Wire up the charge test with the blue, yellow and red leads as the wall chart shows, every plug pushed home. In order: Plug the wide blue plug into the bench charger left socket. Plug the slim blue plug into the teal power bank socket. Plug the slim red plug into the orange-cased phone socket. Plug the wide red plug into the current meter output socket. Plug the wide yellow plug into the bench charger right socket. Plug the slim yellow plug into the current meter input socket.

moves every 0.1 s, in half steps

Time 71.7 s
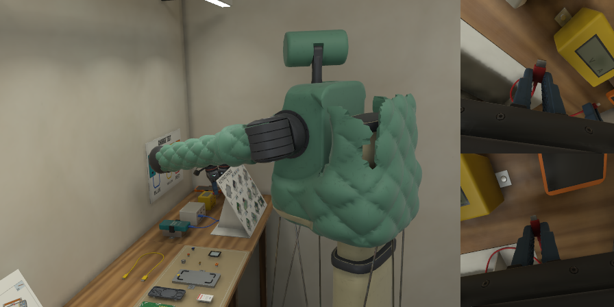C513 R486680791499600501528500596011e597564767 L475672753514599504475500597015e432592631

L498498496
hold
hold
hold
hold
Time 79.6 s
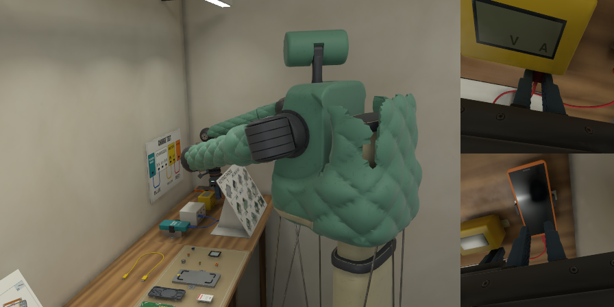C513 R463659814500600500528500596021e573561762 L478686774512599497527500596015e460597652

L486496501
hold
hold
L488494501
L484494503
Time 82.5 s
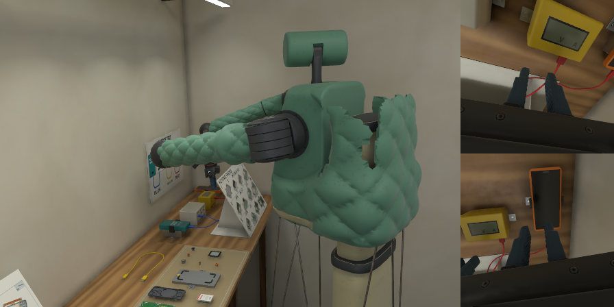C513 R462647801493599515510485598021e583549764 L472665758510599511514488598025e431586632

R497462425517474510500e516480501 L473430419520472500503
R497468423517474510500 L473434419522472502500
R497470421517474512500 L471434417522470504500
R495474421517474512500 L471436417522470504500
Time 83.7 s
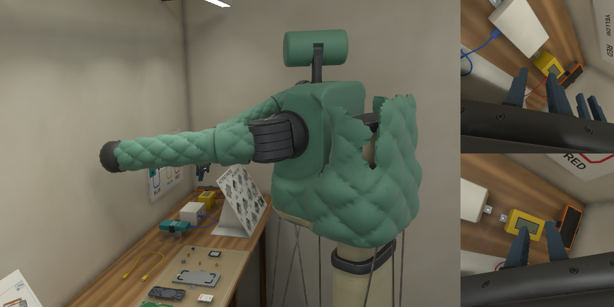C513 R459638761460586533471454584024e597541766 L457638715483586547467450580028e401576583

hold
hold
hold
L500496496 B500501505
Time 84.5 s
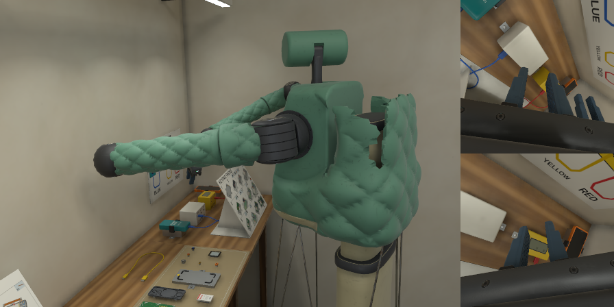C513 R442638747457585528463454581024e578541764 L444638701478586545459450576028e400576563

B495507559
B496507555
B497505540
B498502521
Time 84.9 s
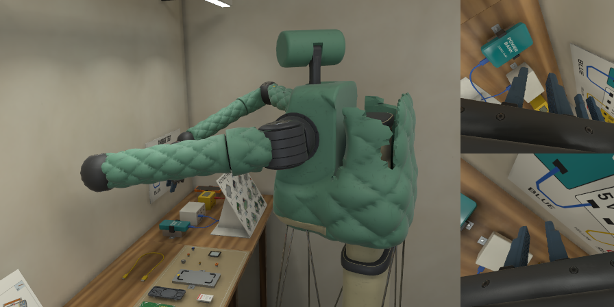C513 R418638720453585522451454574024e550541759 L426638675472586542448449569028e404576534

hold
hold
hold
hold
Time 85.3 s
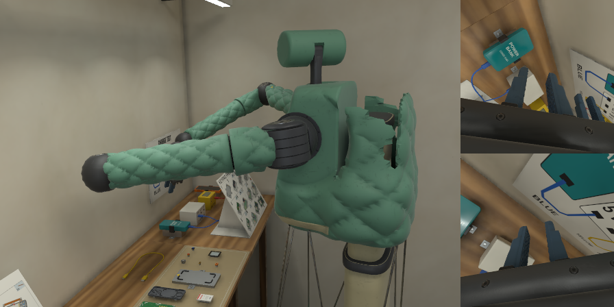C513 R417638719453585521451454574024e548541758 L426638675471586541448450569028e405576532

hold
hold
hold
hold
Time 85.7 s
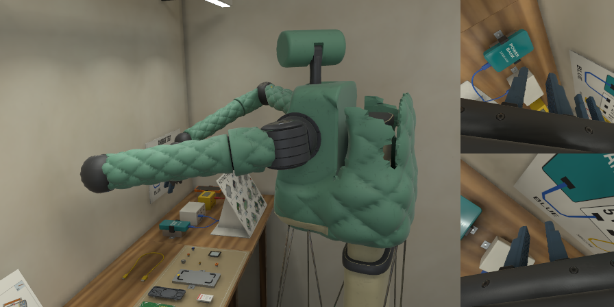C513 R416638719453585522451454574024e548541758 L425638674471586541448449569028e404576531

hold
hold
R496496474500498498500 L496498474498496498500
R493496449499494494500 L491498447496492496500
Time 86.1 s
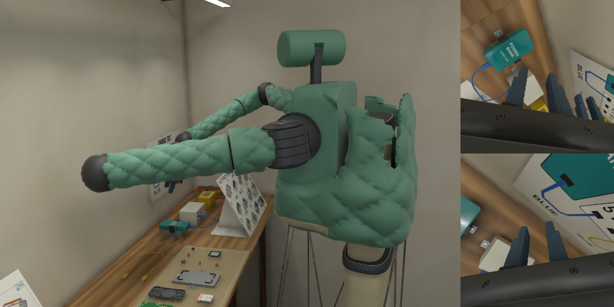C513 R417638718453586521450454574024e547541758 L425638673471587540447450568028e404576531

R487496417497490490500e438498474 L486498414497488494500
R485498400499488490500e427498467 L481498394495484493500
R482498388499484492500e423496463 L478498384495482493500
R484498390498484496500e427502463 L480498384496480496500
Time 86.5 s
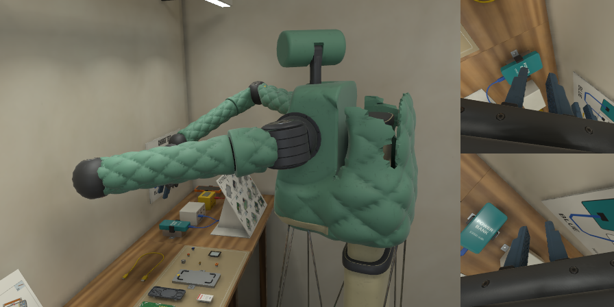C513 R413638699457589516441459570024e536539752 L422638653471589535438455564028e405575513

R482496392500482500500e427506461 L480496384498480498500
R481498394502482502500e429512462 L480498388500480500500
R480498392502480504500e433512462 L478502386502480502500
R478496390501480506500e431510458 L476504385502480504500
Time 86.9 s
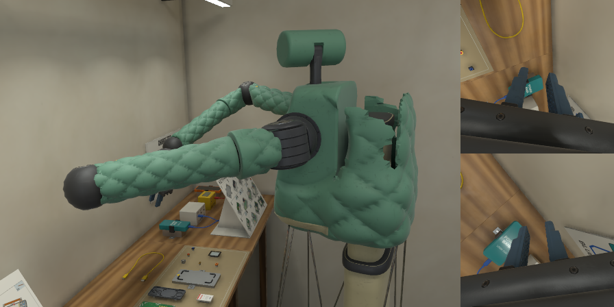C513 R409638677455588511433458561024e523539745 L417638629466589531429455554028e409574490

R480496388500480504500e428510451 L480516390500480502500
R482500388500482498500e426508447 L483530396498480498500
R484506390501484488500e417508436 L486556406497480490500
R487514398502486478500e414508428 L489576421496480482500
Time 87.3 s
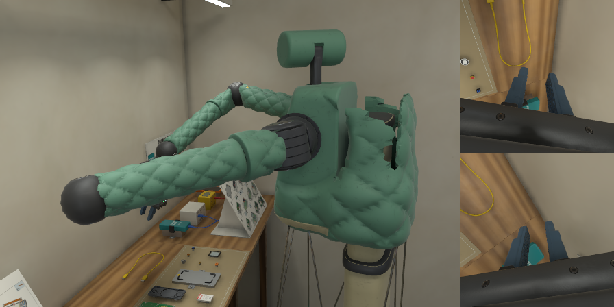C513 R405639653455589506425459551024e509539735 L413645607464590525421456543028e416576470

R492530411502488472500e415512422 L494588433494482475500
R497552423505490466500 L497594440493484471500
R500564438507490464500 L499588444493484469500e516524477
R501566448507490464500 L501580448495484469500e514518481
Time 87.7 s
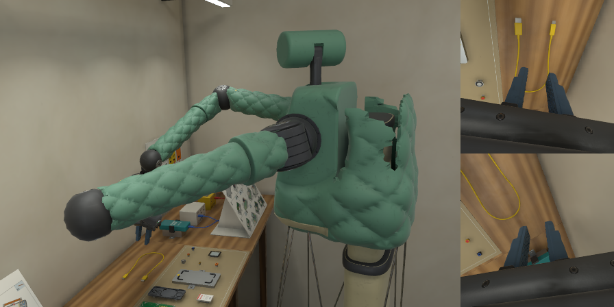C513 R403649636477597507413476544024e492542719 L411665594480596518409475534028e421581462

R504566454507490464500 L502574452495484469500e511518485
R508564459509490465500 L504572454495486469500e511524487
R505546468509492471500 L503550466498490476500e507514495
R504532476506494478500 L502536474500492482500e504512498
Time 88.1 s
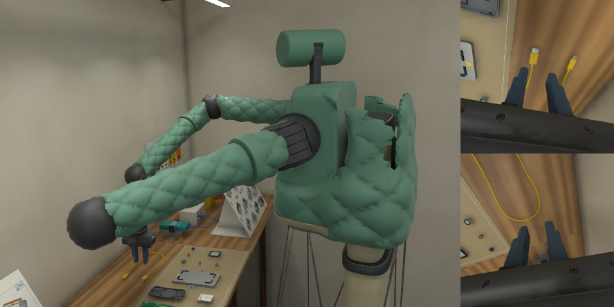C513 R403662628500599512407496537024e481550705 L411679585499599514403496525028e424584458

R505516488503496488500 L503516488
R504502498
L504496502498500500500
hold
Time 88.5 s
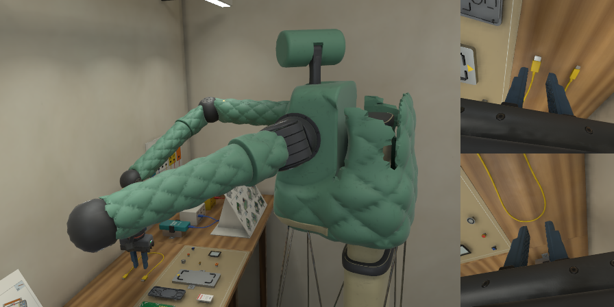C513 R403664626505599513406500535024e479552702 L411682583503599514403500523028e424584457

hold
L502498498
hold
R504498502
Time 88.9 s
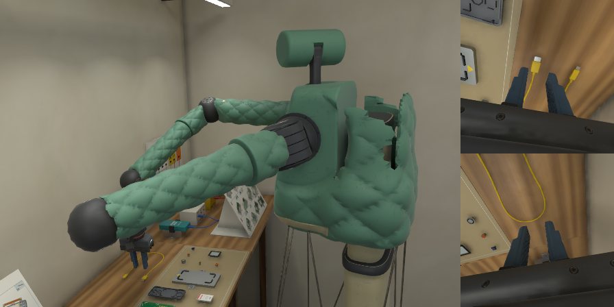C513 R403664626505599513406500535024e479553701 L411682583503599513403500523028e424584457

R506498505 L506498503
R506498505
hold
L502496500
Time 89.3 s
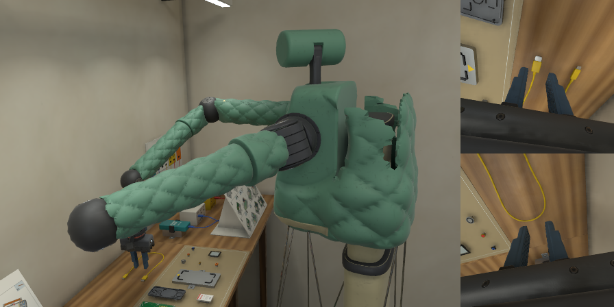C513 R403665627505599513406500535024e479553702 L412682583503599513403500523028e424585458

hold
L504500502
L505516512
L508530521500500500497
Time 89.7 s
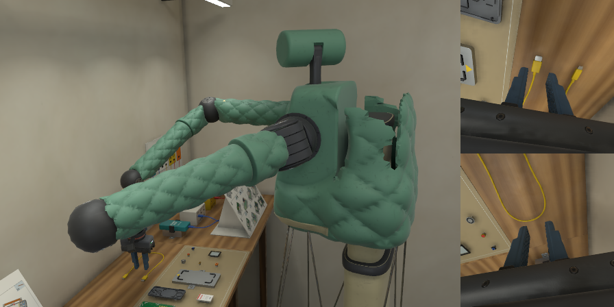C513 R403665626505599513406500535024e479553702 L412685584503599513403500523028e424585459

L509542529
L507546529
L506542519
L503532506
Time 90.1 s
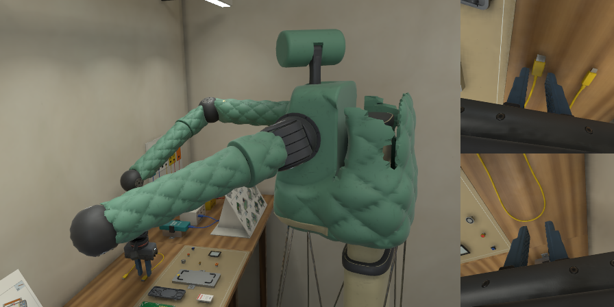C513 R403665627505599513406500535024e479553702 L413693589504599513403501523025e422591465

L502520500
L504512498
L504504500
hold
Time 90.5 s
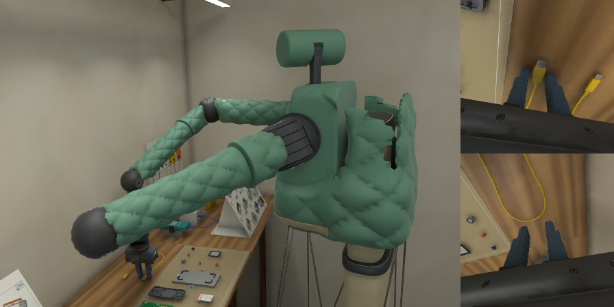C513 R403664626505599513406500535024e479553702 L413697589503599513403500523025e422593465

hold
L502498502500500500475
hold
hold
hold
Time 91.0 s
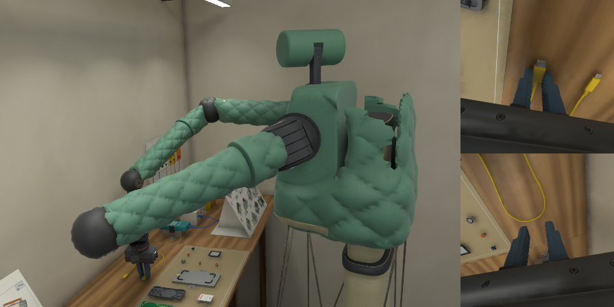C513 R403665626505599513406500535024e479553702 L413697589503599513403500523015e422593466

hold
hold
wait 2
R497496484 L510482501500496500500
R493498465 L520466502500494500500
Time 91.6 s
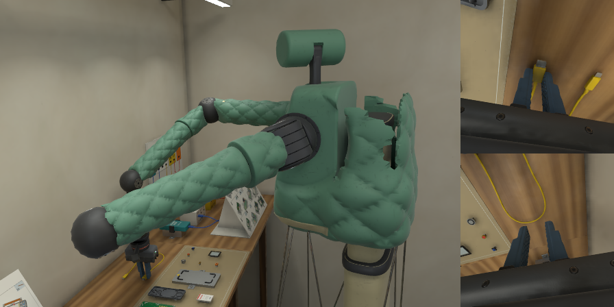C513 R403665624505599513406500535024e479553701 L414695589503599514402500521015e422593465

R489498447 L536452505500488500500e496486498
R485502438 L552446507500482500500
R484512432 L561448510500478500500
R483526426e466542429 L567456510500476500500
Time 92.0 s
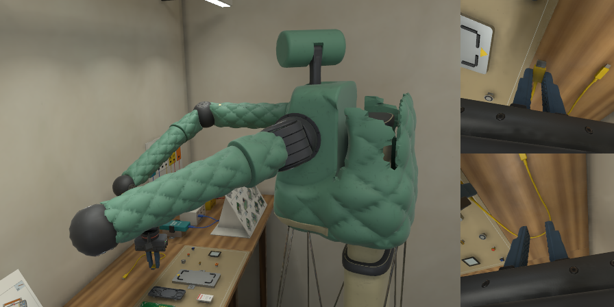C513 R399667611505599513406500535024e474556692 L424685590501599514400500508015e422590463

R481538424e463546416 L569474512500474500500
R481544424e467554417 L567488510500476500500
R482544430e473556421 L559496509500478500500
R486546436e475560421 L550500506500482500500
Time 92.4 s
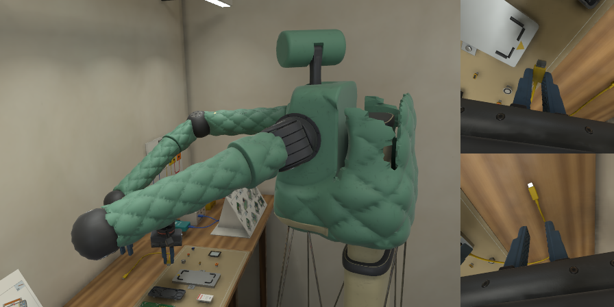C513 R395677596506599513406501535024e467565677 L436683592499599514400500491015e422593465

R487534445 L530496507500490500500
R492530455 L516498503
R496516476
hold
